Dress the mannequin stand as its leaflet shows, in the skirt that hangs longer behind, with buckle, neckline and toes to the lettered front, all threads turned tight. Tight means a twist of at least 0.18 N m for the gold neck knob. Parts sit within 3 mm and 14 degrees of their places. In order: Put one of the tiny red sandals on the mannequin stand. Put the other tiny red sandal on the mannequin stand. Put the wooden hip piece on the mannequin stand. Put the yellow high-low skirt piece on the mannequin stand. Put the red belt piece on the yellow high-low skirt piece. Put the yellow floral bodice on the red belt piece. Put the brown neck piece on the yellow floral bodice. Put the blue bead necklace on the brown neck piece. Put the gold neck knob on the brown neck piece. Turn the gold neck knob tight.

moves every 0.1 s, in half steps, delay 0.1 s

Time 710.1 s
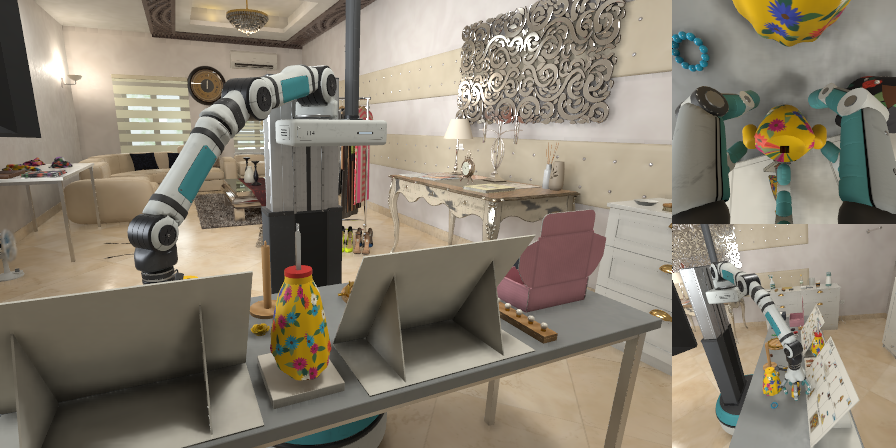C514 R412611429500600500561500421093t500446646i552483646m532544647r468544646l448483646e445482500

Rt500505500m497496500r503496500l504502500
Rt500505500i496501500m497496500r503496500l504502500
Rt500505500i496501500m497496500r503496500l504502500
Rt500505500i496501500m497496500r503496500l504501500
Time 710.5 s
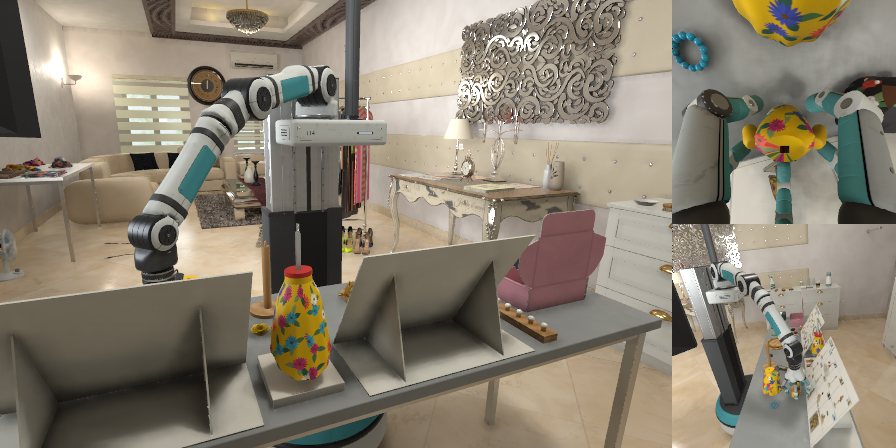C514 R412611429500600500561500421082t500452647i547485646m529540647r471540646l453485646e445482500

Rt500505500i496501500m497496500r503496500l504501500
Rt500505500i496501500m497496500r503496500l504501500
Rt500505500i496501500m497496500r503496500l504501500
Rt500505500i496502500m497496500r503496500l504501500
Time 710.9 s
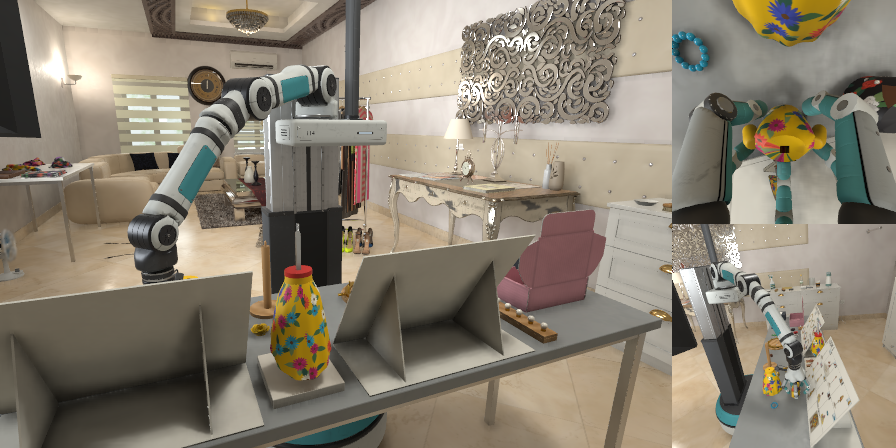C514 R412611429500600500561500421070t500458646i542486646m525535647r475535646l458486646e445482500

Rt500505500i496502500m497496500r503496500l504501500
Rt500505500i496501500m497496500r503496500l504501500
Rt500505500i496501500m497496500r503496500l504501500
Rt500501500i496501500m497496500r503496500l504501500
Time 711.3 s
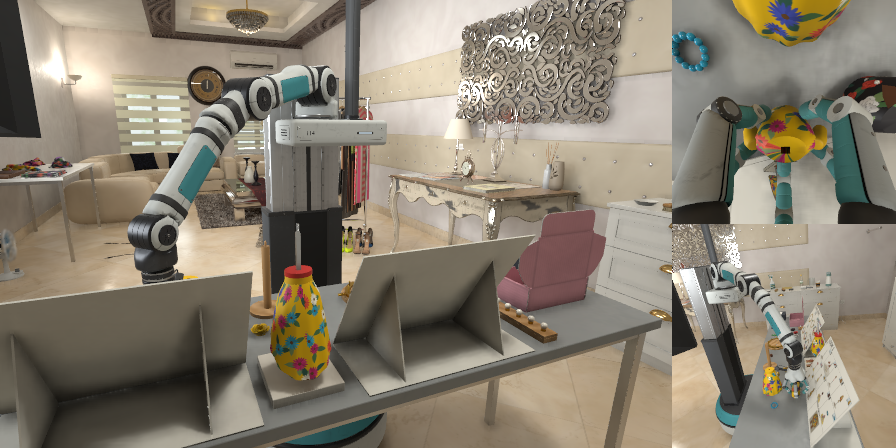C514 R412611429500600500561500421058t500464647i538488646m522530647r478530646l462488646e445482500

Rt500499500i496501500m500499500r503496500l504501500
Ri496501500r503496500l504501500
Ri501500500r503496500l504501500
Rr503496500l505501500
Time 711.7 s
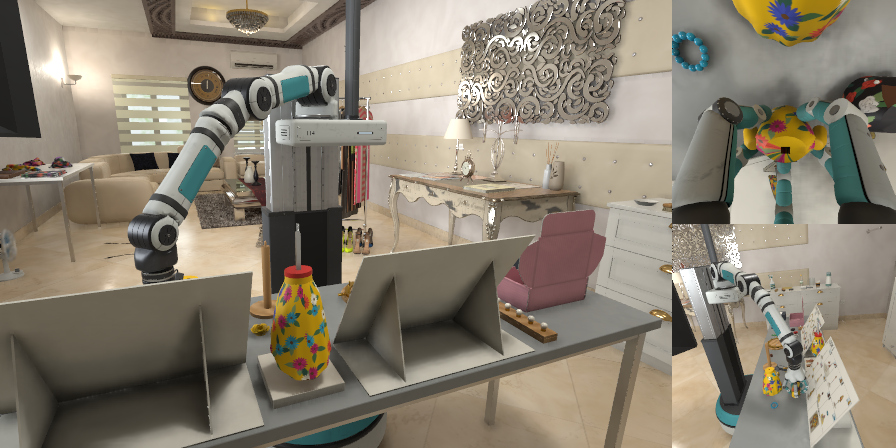C514 R412611429500600500561500421053t500464647i535488647m521529647r481526646l466489647e445482500

Rr503496500l505501500
Rr503496500l505501500
Rr503496500l502500500
Rt500501500m499499500r500499500
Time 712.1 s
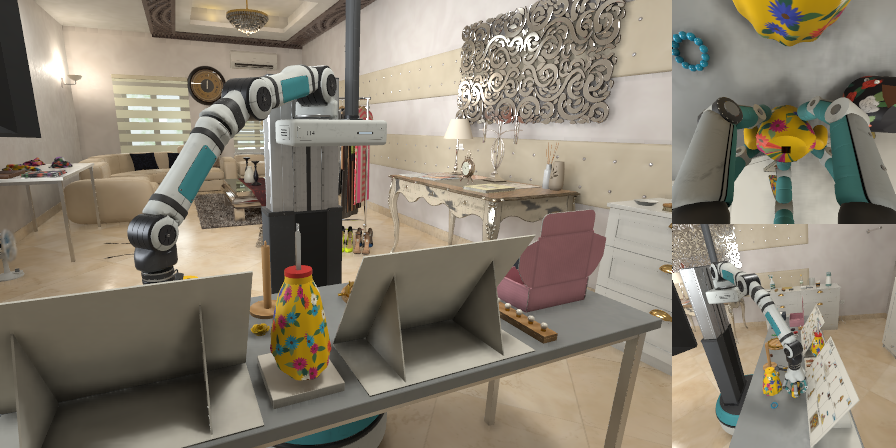C514 R412611429500600500561500421050t500464647i536488647m521529647r485521647l469490647e445482500

Rt500506498i492503498m494493497r504495497l508502497
Rt500512496i485505495m490487494r508489493l515505494
Rt500515494i481506492m488484492r511485490l519506491
Ri482506493
Rt500513495m490484493
Rl518504492
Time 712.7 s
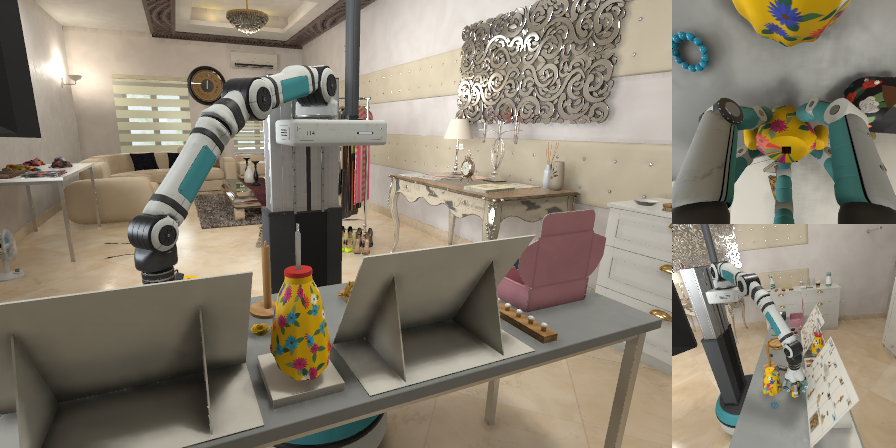C514 R412611429500600500561500421046t500466646i534488646m519528646r486519646l471492646e445482500

Rr510486492
hold
R501494503
R501482503
R501468503
R501448503
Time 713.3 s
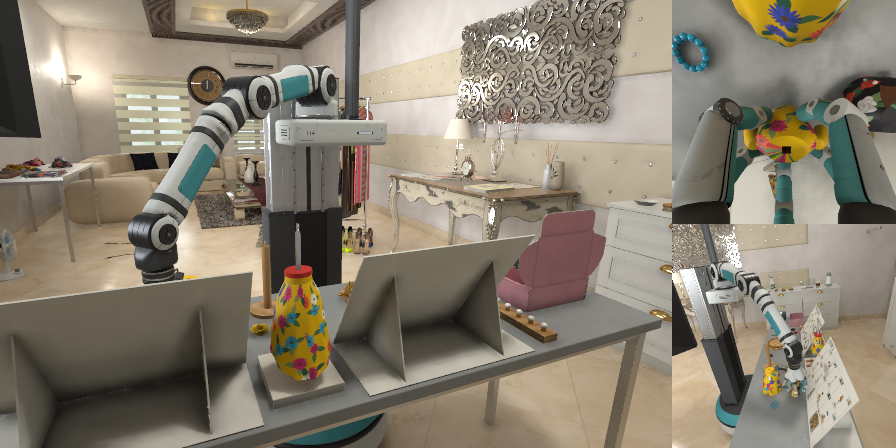C514 R412610429500600500561500421045t500466646i534488646m520528646r486519646l471492646e445480500

R501436503
R500442500
R501460503502508501500
R501478503502542501500
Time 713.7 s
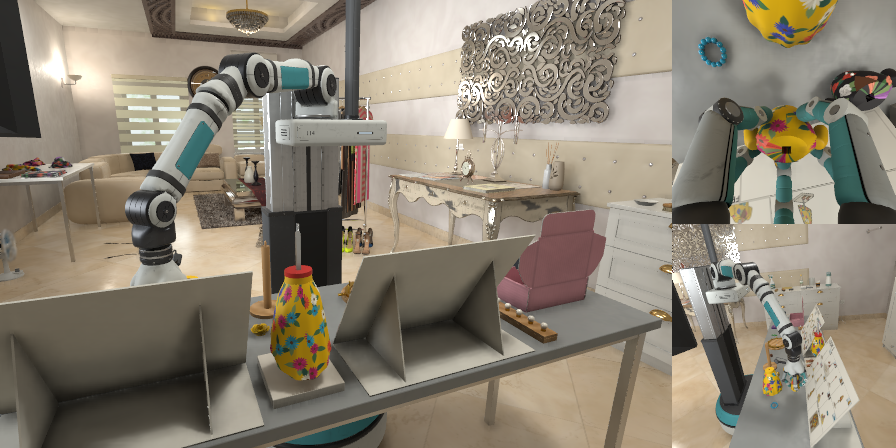C514 R412598429500600499561499421045t500466646i534488646m520528646r486519646l471492646e444468499

R501490503500580500500
R501496503500598500500i483507493l518503492
R501496503500600500500
R501498503500600500500
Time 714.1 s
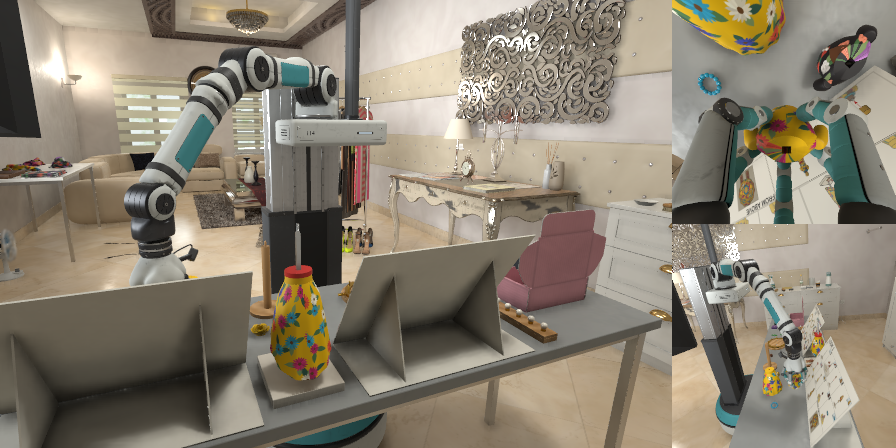C514 R412596429500600500515500401045t500466646i534488646m520528646r486519646l471491646e444465499

R501498503500602500500
R501498503498602499500
R501496503498600499500
R506484502500578500500
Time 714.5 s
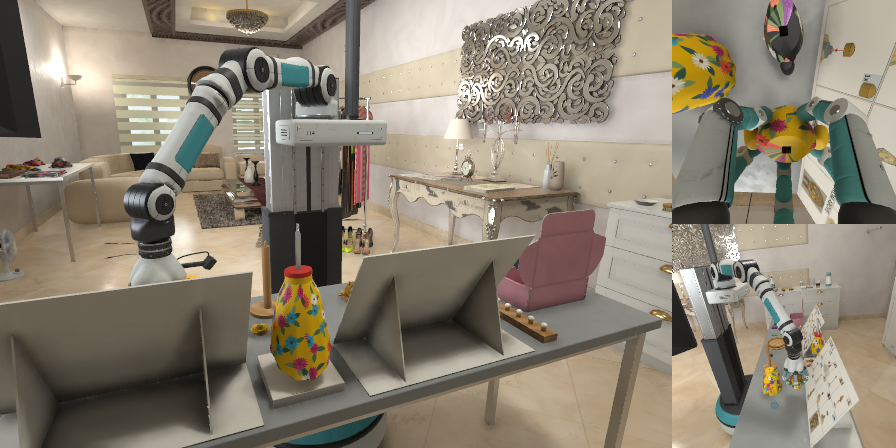C514 R412596429500600500442500419045t500466646i534488646m520528646r486519646l471491646e444466499

R517468500500542500500
R529446496500524500500
R540428496500524500500
R546414497500528500500
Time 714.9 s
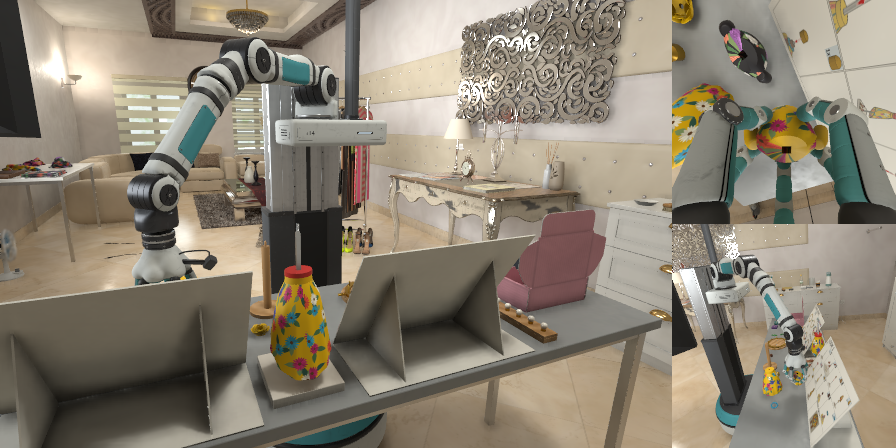C514 R415590429500600500414500448045t500466646i534488646m520528646r486519646l471491646e446459498

R548408497500530500500
R548408497500530500500
R551408496500530500500
R551408496501530498500m491484493l518502492
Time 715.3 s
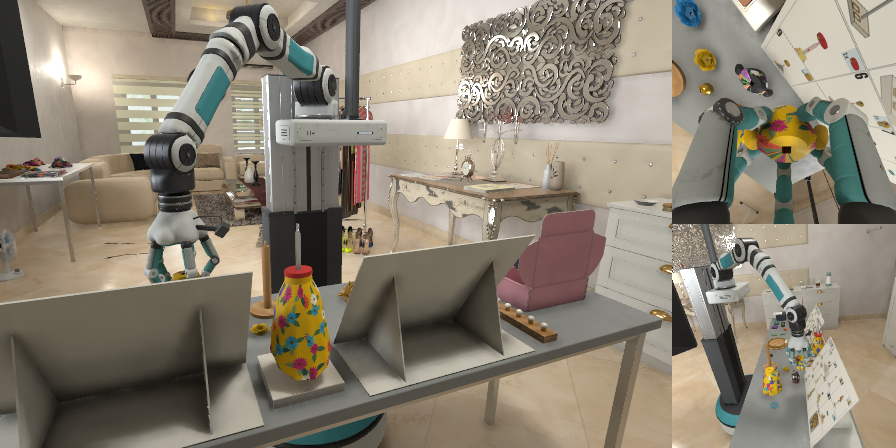C514 R425571427499600500405499469045t500466646i534488646m520528646r486519646l471491646e452440499

R549408495501530498500
R549410495500530500500
R553410497500530500500
R560414495501532498500
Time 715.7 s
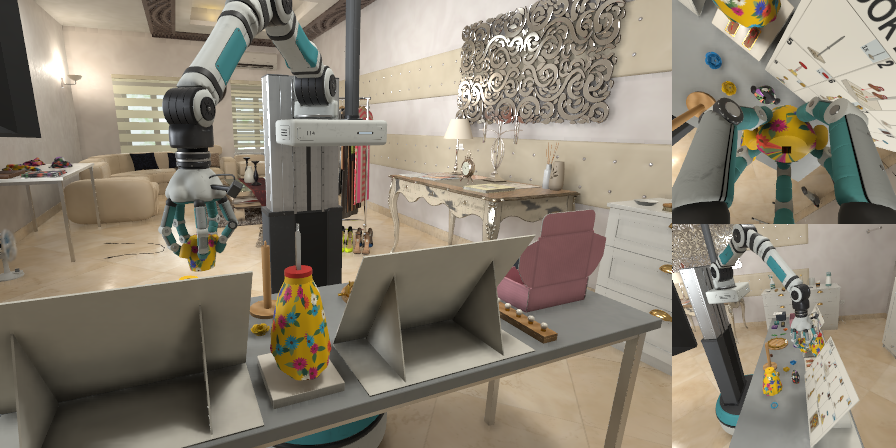C514 R436551426500600499400500491045t500466646i534488646m520527646r486519646l471491646e459426503

R567420494503534499500
R574432492502534501500
R583440491500534500500
R590450490500534500500
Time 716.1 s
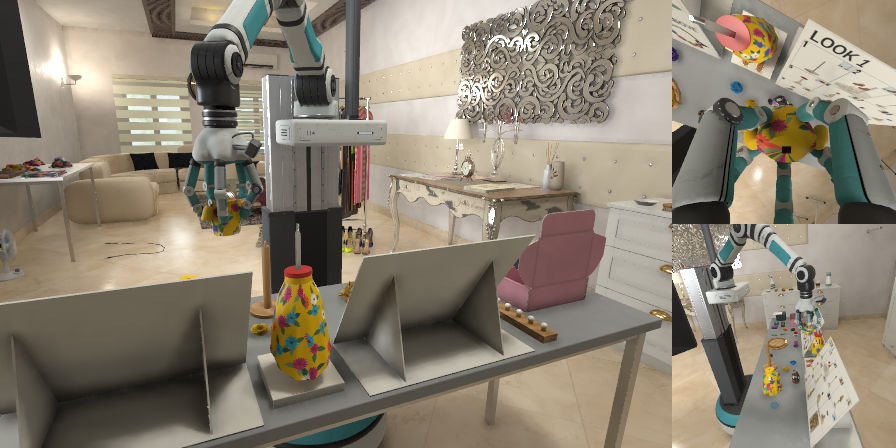C514 R451534424499600500401499517045t500466646i534488646m520527646r486519646l471491646e468415508

R592458489500532500500
R592466489500532500500
R587470491500530500500
R571482493498524499500
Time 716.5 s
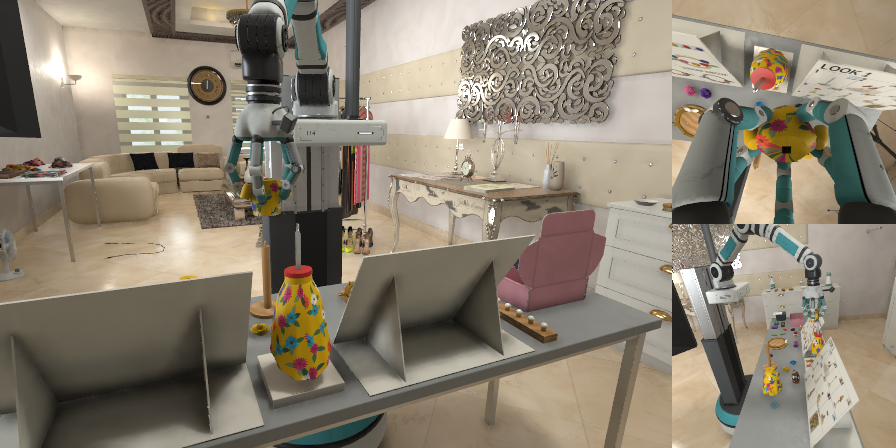C514 R471525421499600500409499541045t500466646i534488646m520527646r486519646l471491646e477411509

R547500495498518499500
R524516499
R506524500
R499520502
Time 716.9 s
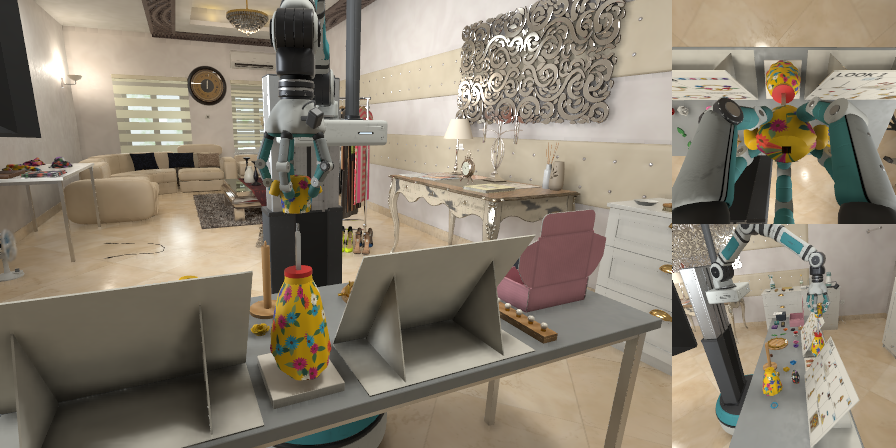C514 R482525420499600500415499553045t500466646i534488646m520527646r486519646l471491646e482412509

R499508504500502500500
hold
hold
hold
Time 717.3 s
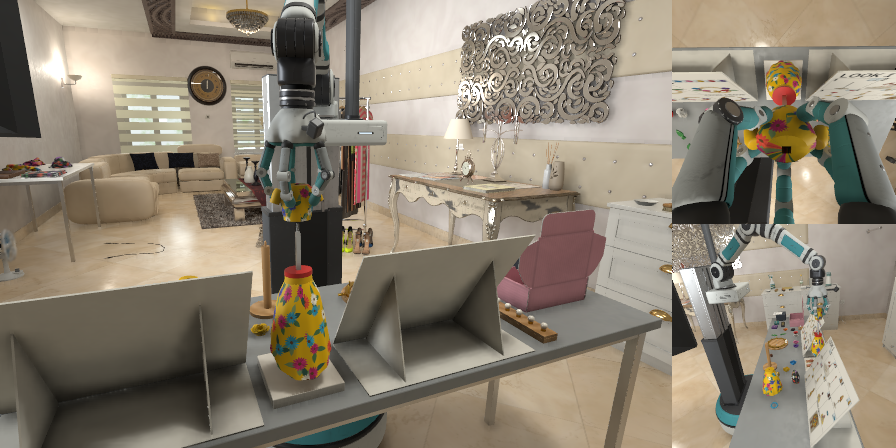C514 R482528420499600500416499554045t500466646i534488646m520527646r486519646l471491646e482413508

hold
Ri482508493m492484493r509487492l518501492
R497498501
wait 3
R500506504
R500514506498498499500
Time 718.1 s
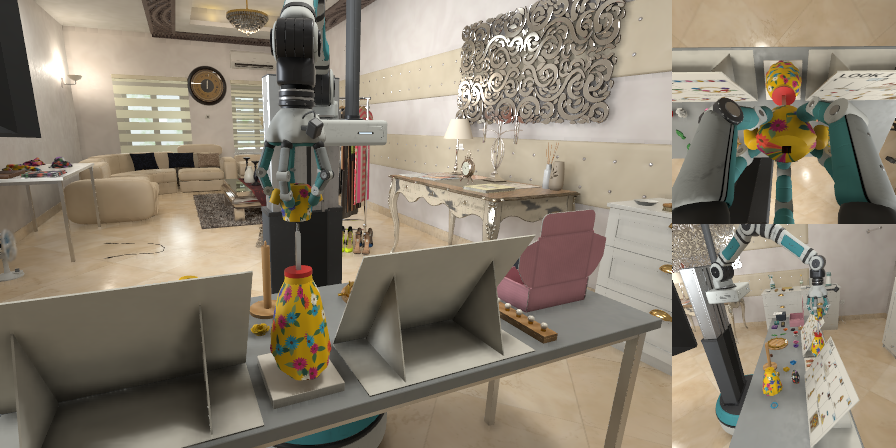C514 R482528420499600500416499554045t500466646i535488646m520527646r486519646l471491646e482413508

R500520504
R499520502
R499520502
R499520502
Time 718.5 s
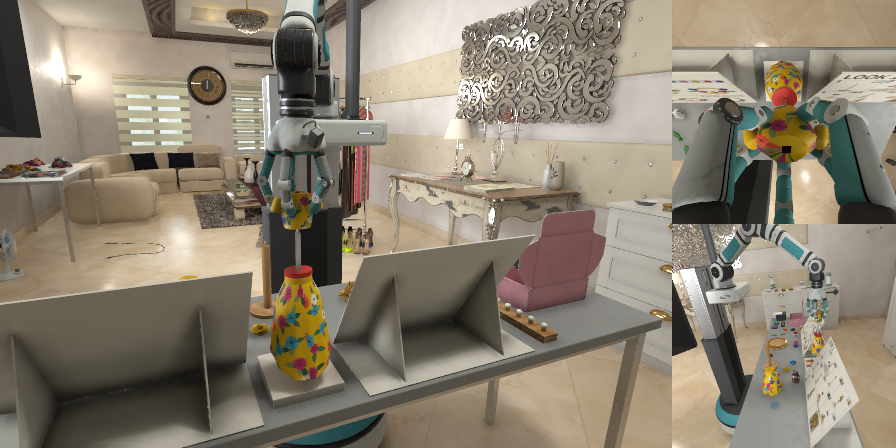C514 R482532420499600499415500553045t500466646i535488646m520527646r486519646l471491646e482415507

R499524502
R499530502
R499538502
R499540502
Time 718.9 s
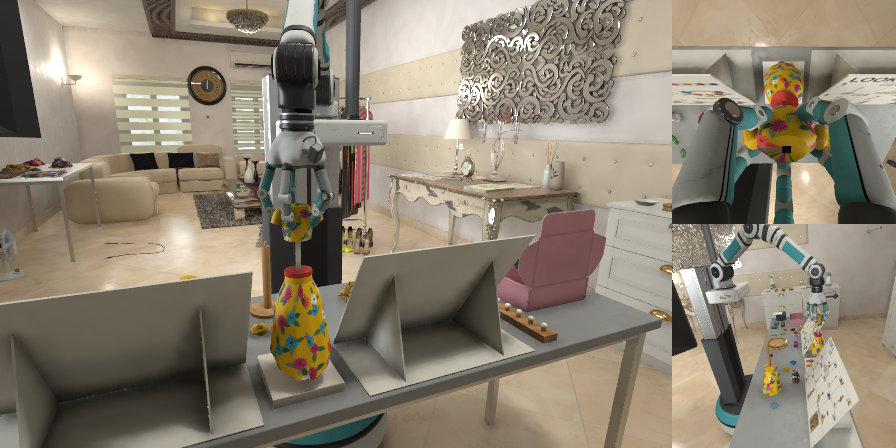C514 R482538420499600499415500553045t500466646i535488646m520527646r486519646l471491646e482418505

R499542504
R499542502
R499536502
R501526503
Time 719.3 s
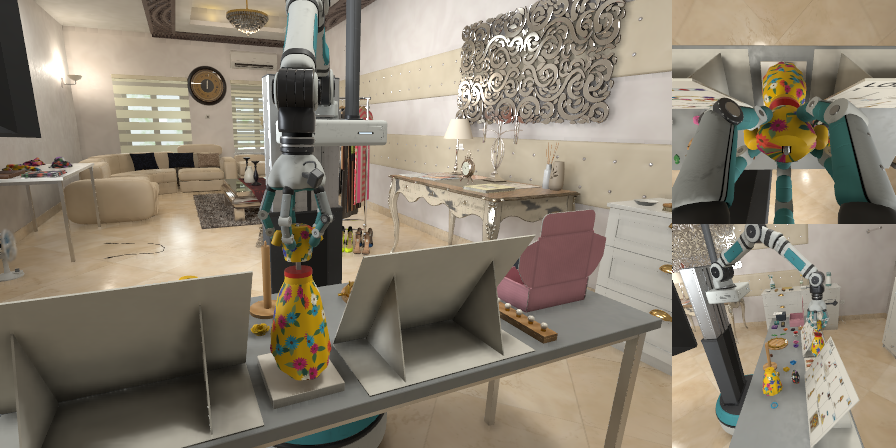C514 R482548420499600499415500553045t500466646i535489646m520527646r486519646l471491646e482423501

R501514503
hold
hold
Rt500510496i486506494m494487495r507491495l514501495
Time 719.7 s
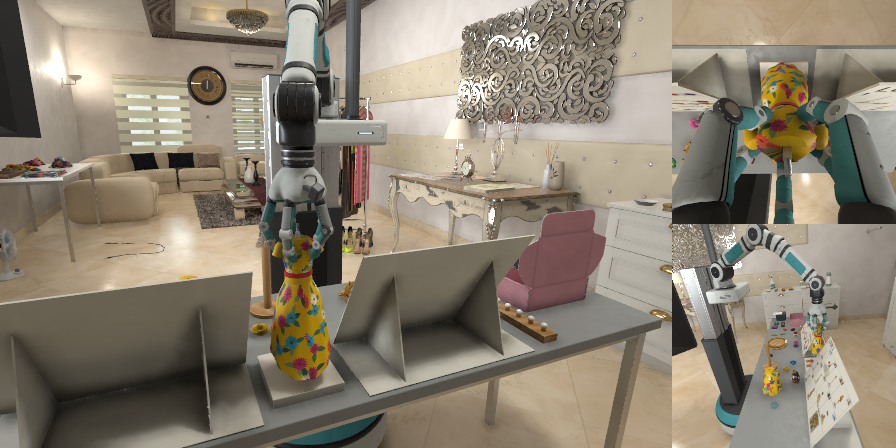C514 R482552420499600499415500553045t500466646i535489646m520527646r486519646l471491646e482425500

Rt500503499i495502499m498496499r502497499l505500499
Rt500499500i501500500m500501500r499500500l499500500
R499498502
Rm501500500r500501500
Rt500499500i501500500m501500500l500499500
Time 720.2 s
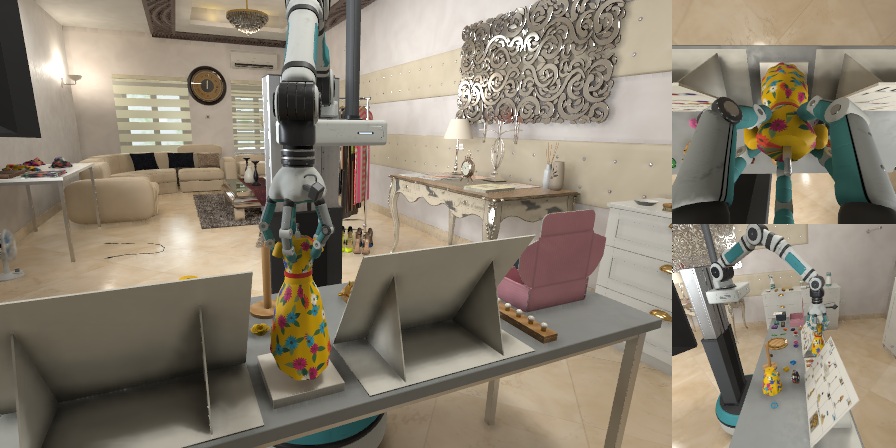C514 R482552420499600499415500553049t500464647i536488647m520529647r485520646l470491647e482425500

Rt500497500i503499500m502502500r499502500l498499500
Rt500493500i507498500m505505500r494508500l491496500
Rt500491500i509497500m506508500r490513500l487495500
Rt500490500i510497500m507509500r488516500l487495500
Rt500491500i509497500m505508500r490514500l489497500
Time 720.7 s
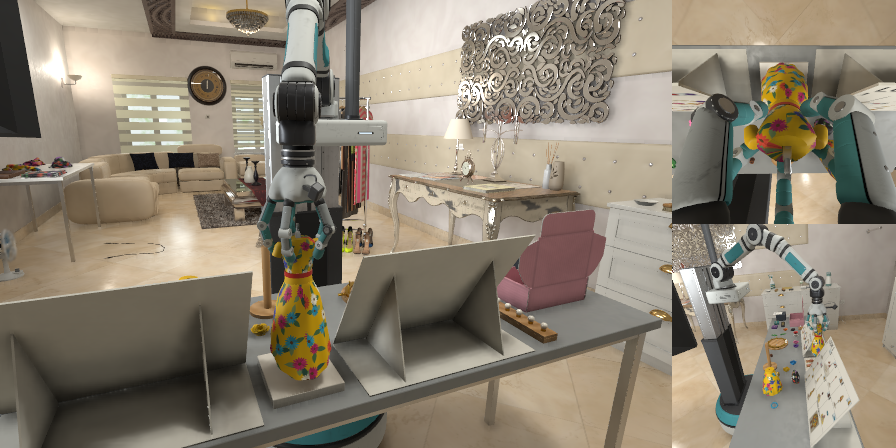C514 R482552420499600499415500553063t500457647i542486647m525534647r480527646l462488647e482425500

Rt500495500i505499500
Ri502500500
Ri499500500m501501500
R499494502i499500500
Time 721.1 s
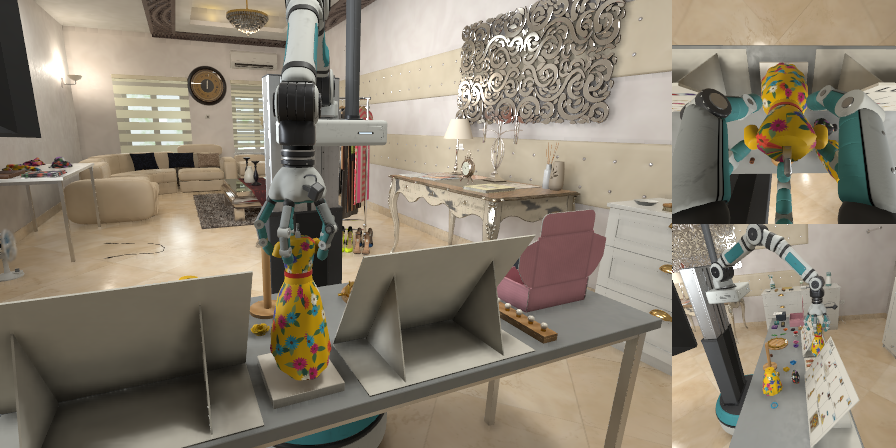C514 R482552420499600499415500553085t500449647i550484647m529541647r470541647l452485647e482425500

R499474502
R499452502
R498430499501500498500
R497420497
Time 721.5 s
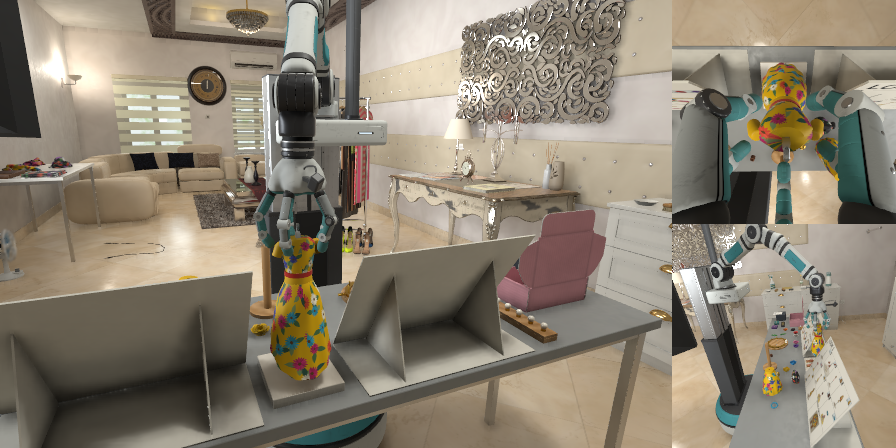C514 R482547420499600499415500553086t500449647i549484647m530541647r470541646l452485647e482422502

R498434495
R500456496
R499478497
R500492500
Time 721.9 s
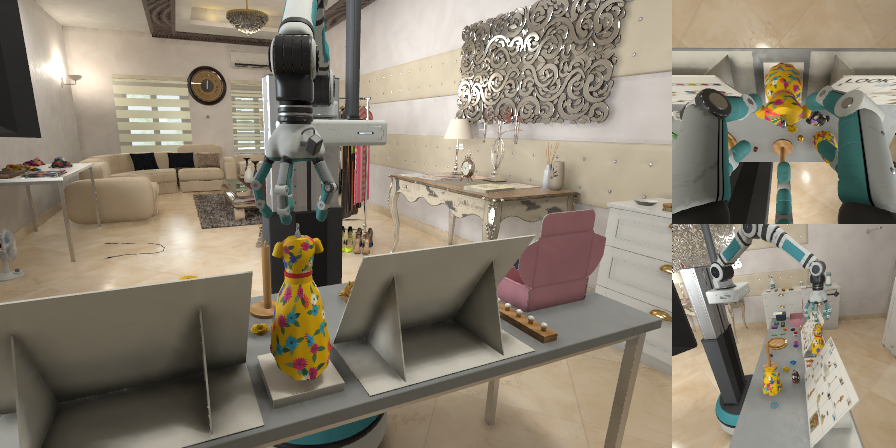C514 R482533419500600499415500553086t500449647i549484647m530541647r470541646l452485647e482416506

hold
hold
R495502517494502500500t500502500i498501500m499498500r501499500l502500500
R493504534486504499500t500505500i495502500m497496500r503496500l505501500
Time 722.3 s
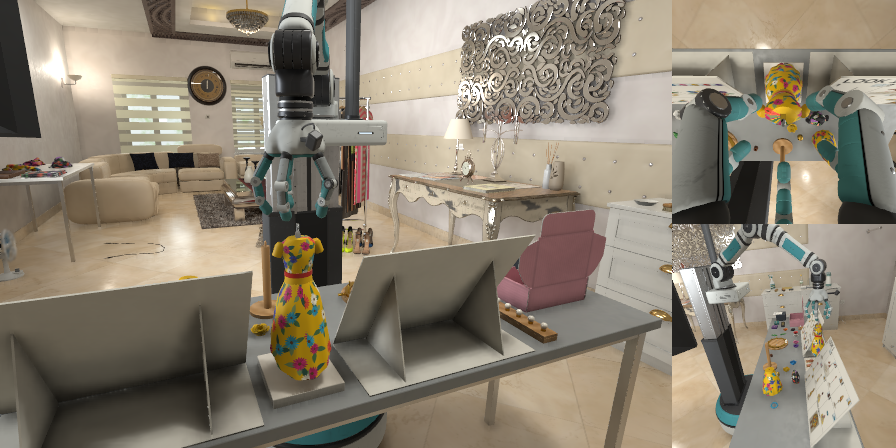C514 R482533418500600500415500553086t500449647i549484647m530541647r470541646l452485647e482416506

R489506551477506499500t500509500i492503500m495493500r505493500l508502500
R485510565470506501500t500510500i490503500m494491500r506491500l510503500
R484512575466508500500t500511500i489504500m493491500r507491500l511504500
R483512577464508499500t500511500i489504500m493491500r507491500l511504500
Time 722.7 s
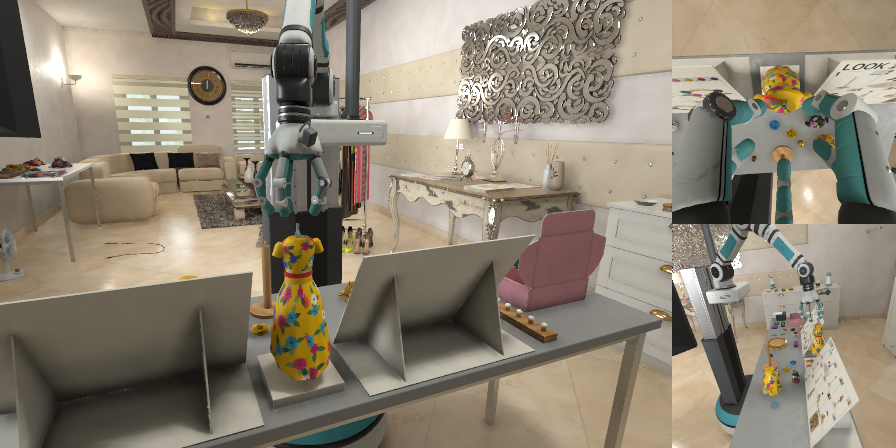C514 R480535428500599483417509556070t500458647i542486647m526535647r474535647l459486647e481405515

R484514575466508500500t500511500i489504500m493491500r507491500l511504500
R485516576466510500500t500511500i489503500m493490500r507490500l511504500
R483520581464510499500t500505500i489503500m494491500r507491500l511503500
R482526590466508500500t500506500i494502500m496495500r503496500l506502500
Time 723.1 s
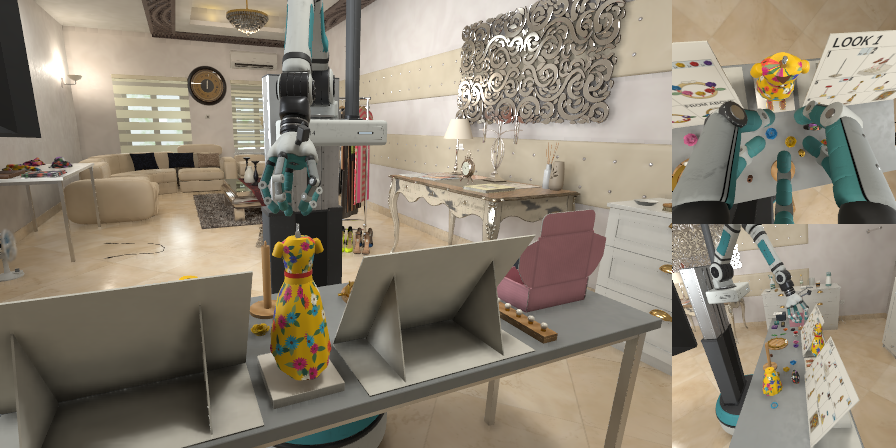C514 R476538444498591458421525557043t500471647i529491647m517524647r482524647l472491647e480396526

R485536593472508500500t500501499i498501499m499498499r501499499l502500499
R492548593478506500500t500506498i494502497m496494497r503495497l506502497
R496558588491504501500t500502500i498501500m499499500r501498500l501501500
R500564582502502501500t500502500i497501499m498497499r502497499l503501499
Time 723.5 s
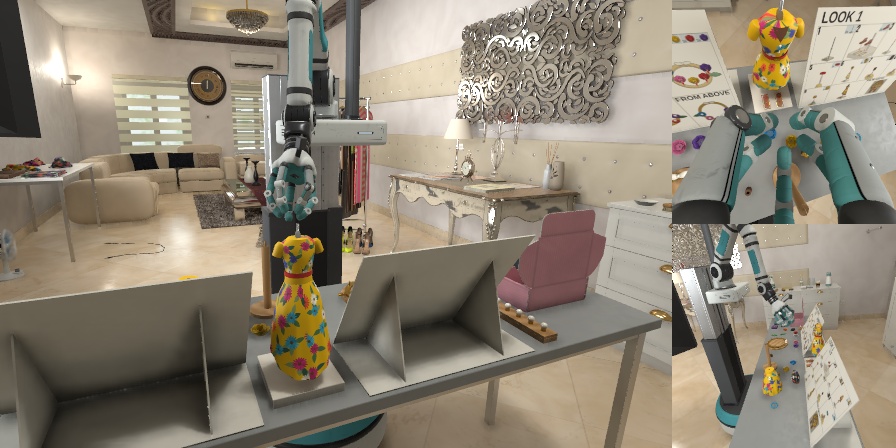C514 R474546463496580440425537554030t500476646i522493646m513518646r486519646l479493646e478397524

R506570573513498499500t500506497i491503496m494492496r505493496l509503496
R509576566523494501500t500500501i501500501m501501501r500500501l499500501
R510580562530494501500t500498501i503499502l497499502
R515582560534492500500r497504503
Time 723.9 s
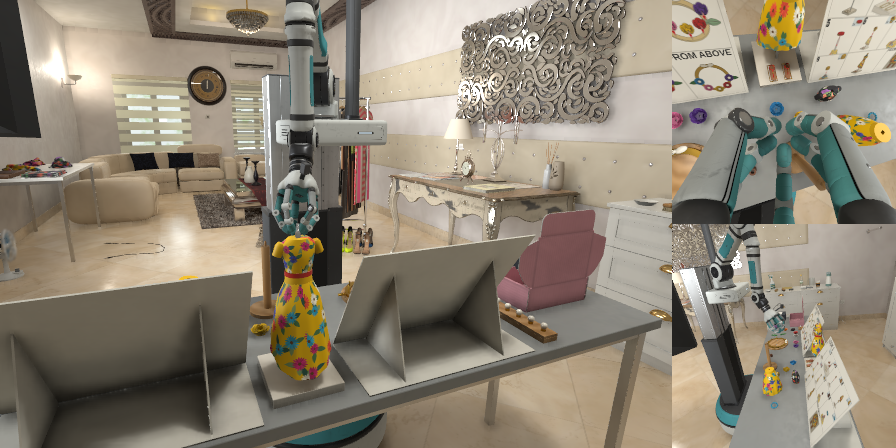C514 R475561480496585447424532557019t500481645i516495644m509513644r490514644l484495644e477407514

R516582558535492499500
R516582558535492499500
R514582559534490500500
R514582557534490500500
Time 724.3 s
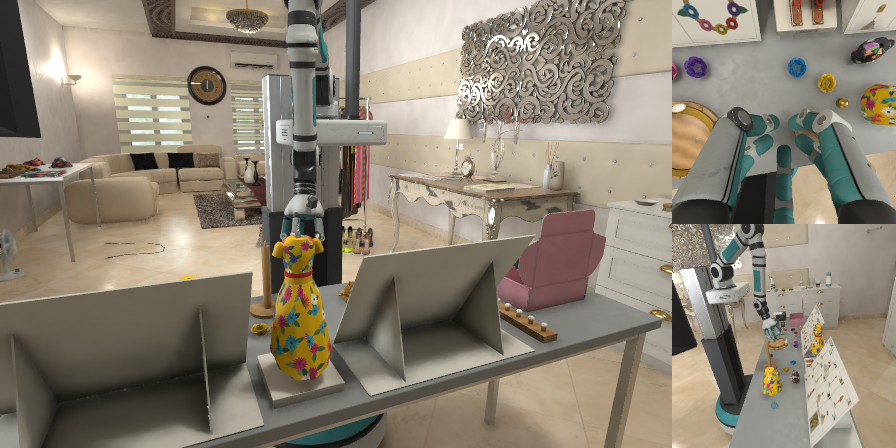C514 R479580493499595470421517558028t500478646i521493647m513517647r487518647l480494647e479419504

R513576554532490500500
R513568548530490499500
R509550538522492500500
R504530523513496501500
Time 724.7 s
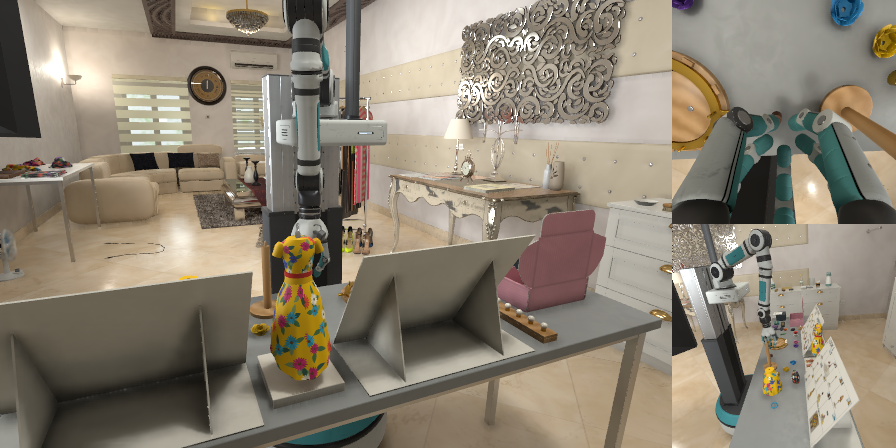C514 R482598505500600494416503554028t500478646i521493647m513518647r487518647l480494647e482434496

R502514511506498500500
hold
hold
hold
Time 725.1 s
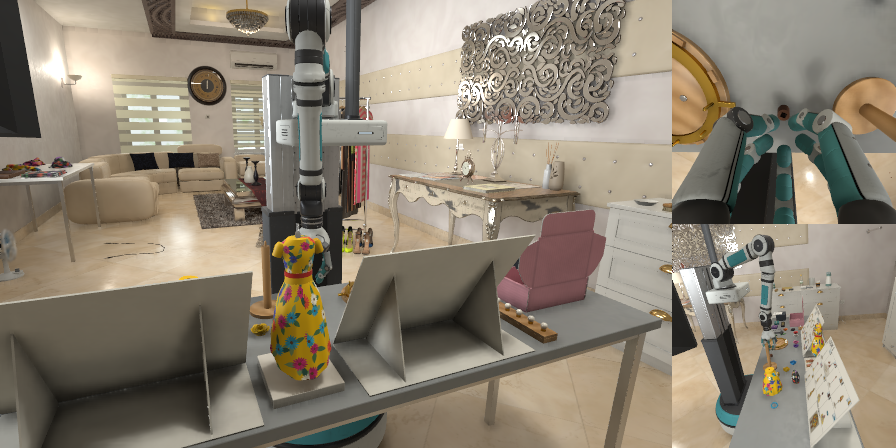C514 R483602508500600500415500553028t500478646i521493647m513518647r487518647l480494647e483439495

R499514502
R499530502
R499542502
R497546501
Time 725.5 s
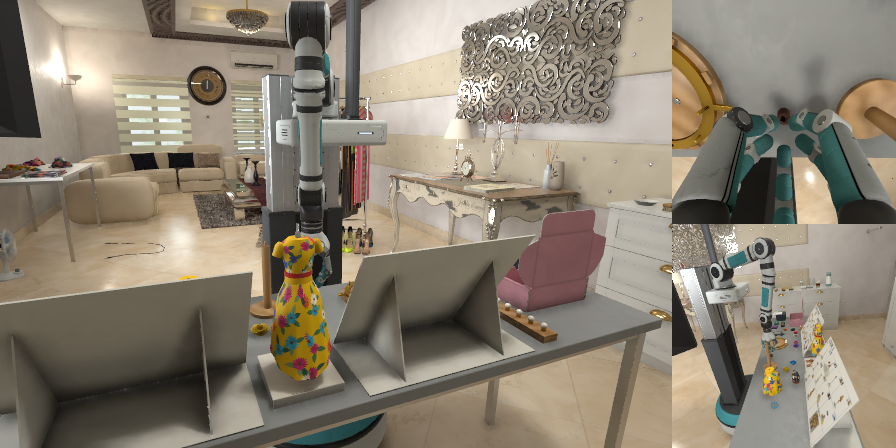C514 R483607508500600500415500553028t500478646i521493647m513518647r487518647l480494647e483442494

R497542501
R499534502
R499524502
R500514500
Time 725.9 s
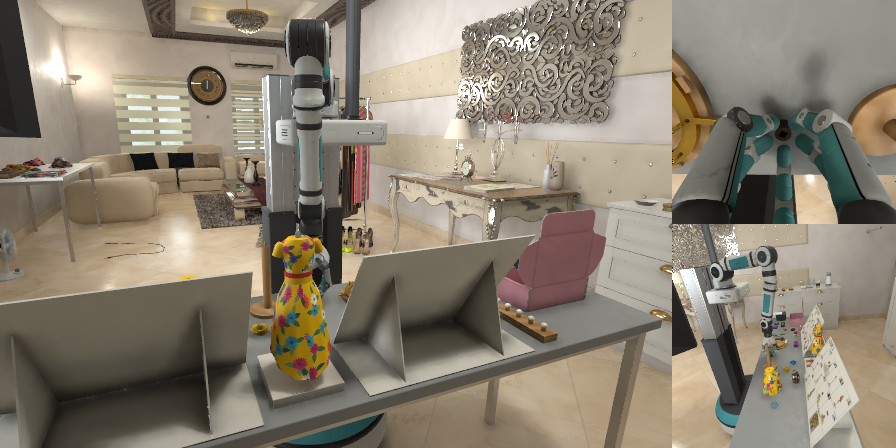C514 R483616508500600500415500553028t500478646i521493647m513518647r487518647l480494647e483452491

R499506502
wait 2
Rt500501500i498500500m498498500r501498500l502500500
Rt500504500i495501500m496496500r503496500l505501500
Rm496495500r503496500
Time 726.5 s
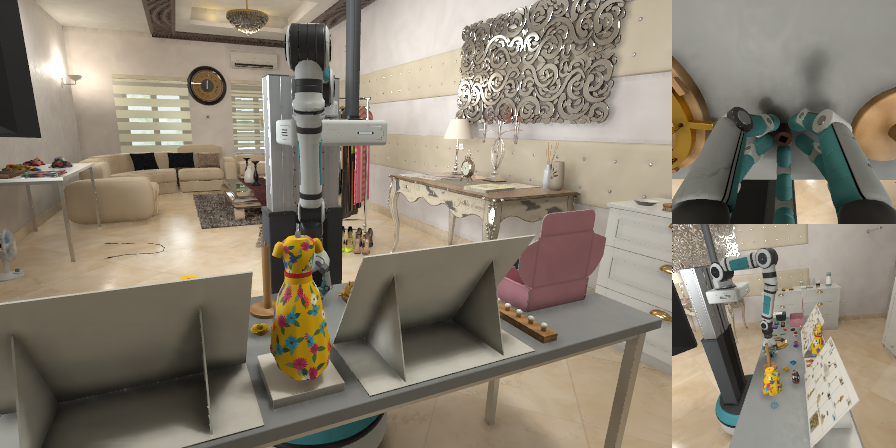C514 R483617508500600500415500553028t500478646i521493647m513517647r487518647l480494647e483454491

Rt500504501i495502500m496495500r503496500l505502500
Rt500504501i495502500m496495500r503495500l505502500
Rt500505500i499500500m499499499r503495500l501500500
Rt500502498i497501498m497496497r502498498l504501498
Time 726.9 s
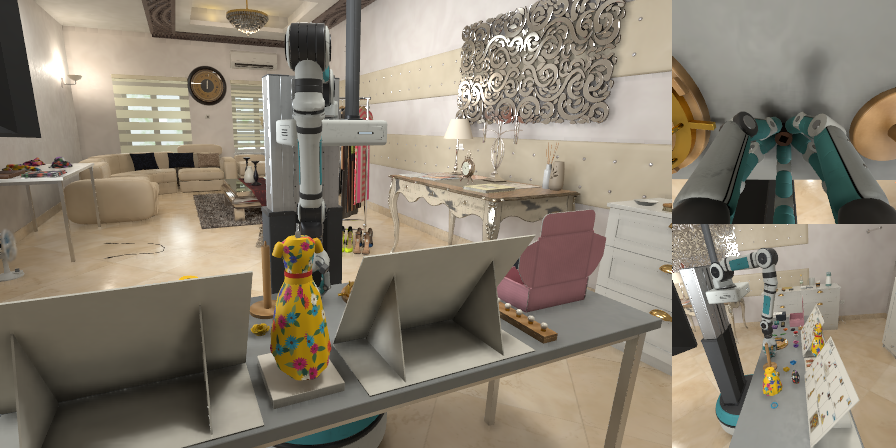C514 R483617508500600500415500553017t500482647i516495647m509513648r490513647l484495648e483454491

Rt500505496i492503495m495492494r505494495l509503495
Rt500508495i487504493m492488493r507490493l513504493
Rt500509495i487505493m491488492r508489493l514505492
hold
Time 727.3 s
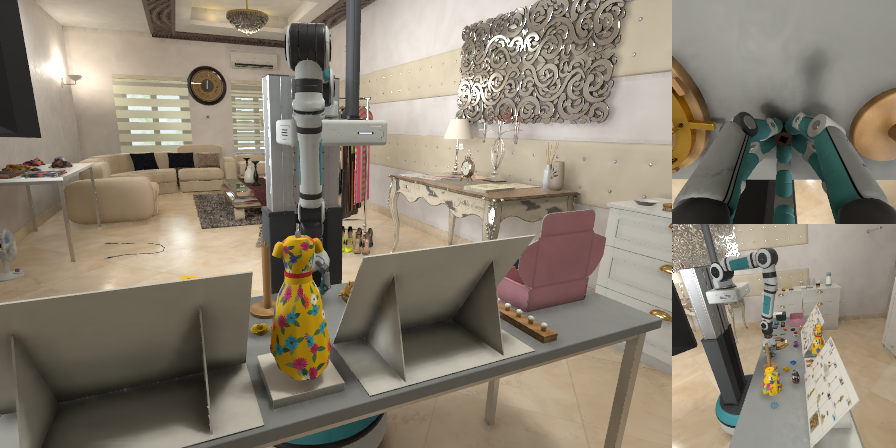C514 R483617508500600500415500553015t500483646i515495647m509512647r491512647l485495647e483454491

Ri488504493m492489493
hold
hold
R500486500
R500468500
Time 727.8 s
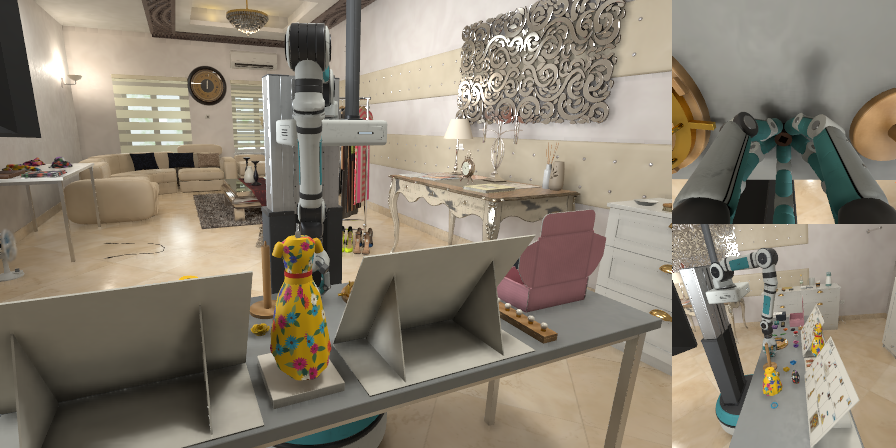C514 R483617508500600500415500553015t500484646i515495646m508512647r491512647l485495647e483454491

R499448502
R499432497
R500420478501492498500
R500416455501482498500
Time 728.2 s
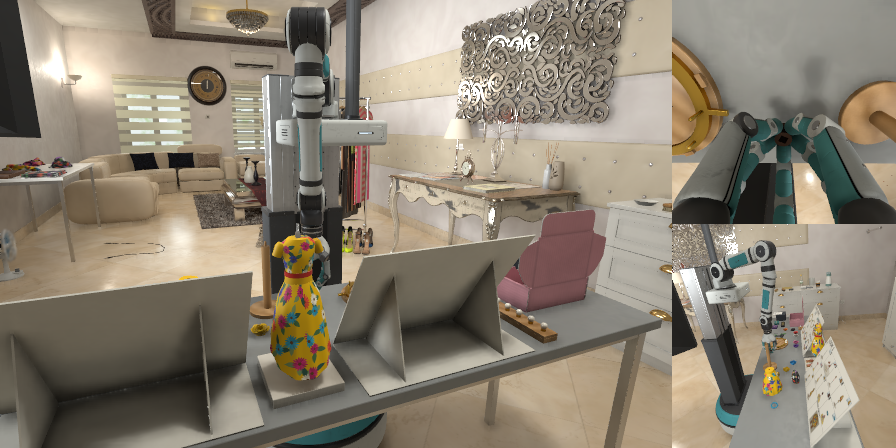C514 R483606508500600500415500553015t500484646i515495646m508512647r491512647l485495647e483443493

R502418441500476500500
R501420432500474500500
R502422428502474501500
R501422425502474501500
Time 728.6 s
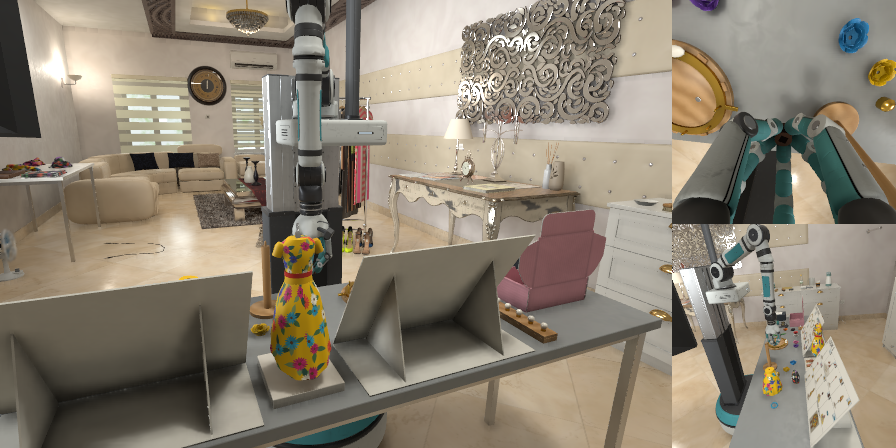C514 R483588495500600500407500538015t500484646i515495646m508512647r491512647l485495647e483424501

R503422426500474500500
R502422428500474500500
R502424428500472500500
R500424427501472498500
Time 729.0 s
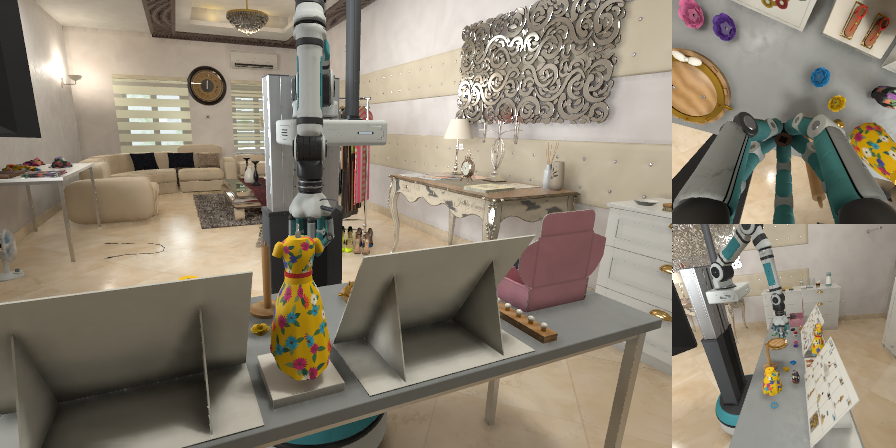C514 R484571479500600500402500519015t500484646i515495646m508512647r491512647l485495647e483411509

R500424427501474498500
R500422427500476500500
R501424425500478500500
R500428423500484500500
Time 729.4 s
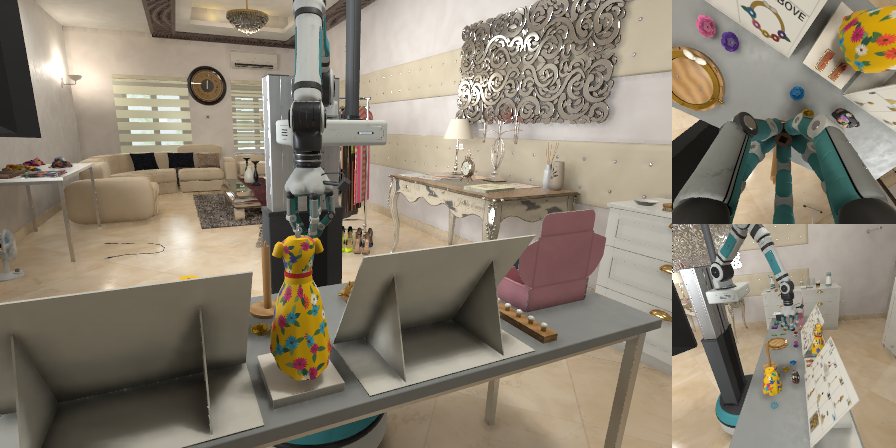C514 R484555463500600500400500498015t500484646i515495646m508512647r491512647l485495647e483405515

R498436418
R495440414500502500500
R494446412500510500500
R493450409498516499500
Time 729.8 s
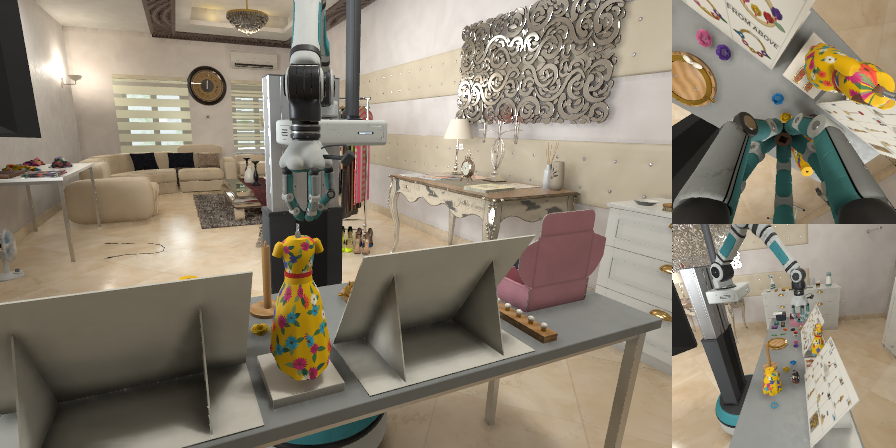C514 R484540444500600501400500492015t500484646i515495646m508512647r491512647l485495647e483404515

R493454409498520499500
R492458415500522500500
R495478436500518500500
R497500458497512501500
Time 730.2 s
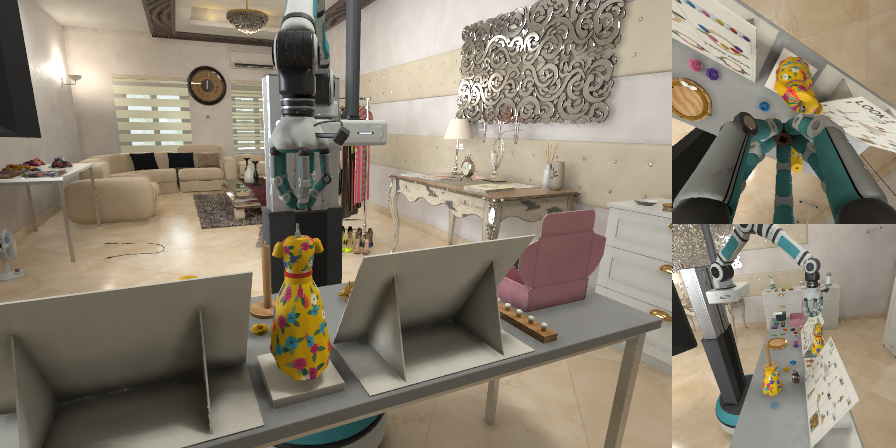C514 R482530424500600501400500506015t500484646i515495646m508512647r491512647l485495647e482411509

R497516480t500508496i488503493m493488493r508490492l514505491
R500522496
R499516502500500500500
hold
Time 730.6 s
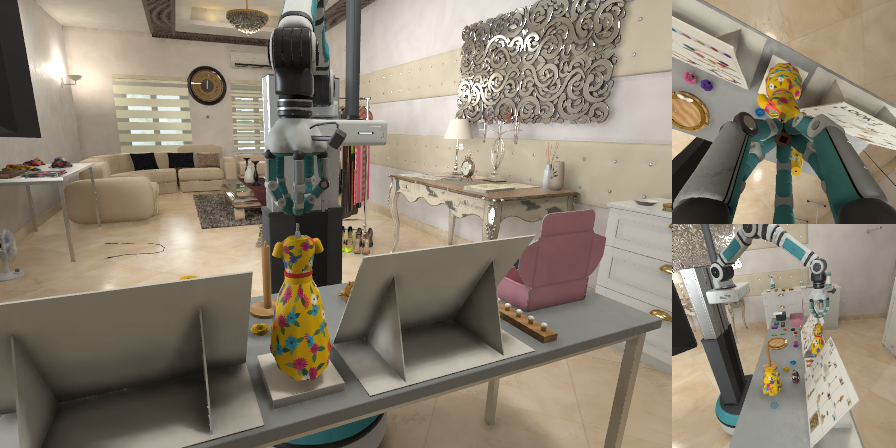C514 R482533418500600500401500512014t500484646i515495646m509512647r492512646l485495647e482417505

hold
hold
R500504504498504499500
R500512506498506499500
